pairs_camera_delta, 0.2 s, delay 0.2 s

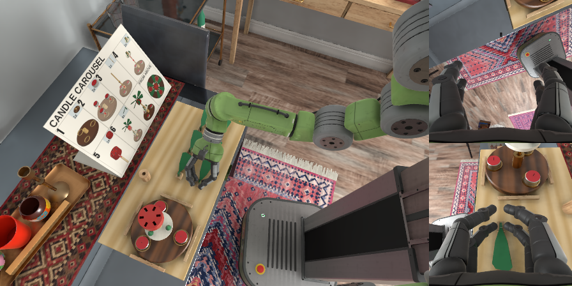R -51 123 856, -29 90 34, -93 -34 13, 11, tips 18 -14 147, 18 14 147, -18 14 147, -18 -14 147. L -52 404 572, -6 43 90, 70 -63 35, 126, tips 18 74 147, 18 -74 147, -18 -74 147, -18 74 147. Base. Camera 894, 4 -44 -90

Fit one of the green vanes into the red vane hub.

R: position x=+0 y=+1 z=+2 rotation rx=+0.1 ry=+0.0 rz=+0.1 grip=+1 thumb thumb_x=+0 thumb_y=+0 thumb_z=+1 index index_x=+0 index_y=+0 index_z=+0 middle middle_x=+0 middle_y=+0 middle_z=+0 ring ring_x=+0 ring_y=+0 ring_z=+0 | L: position x=+0 y=+0 z=+0 | base forward=+0 left=+0 turn_left=+0.0
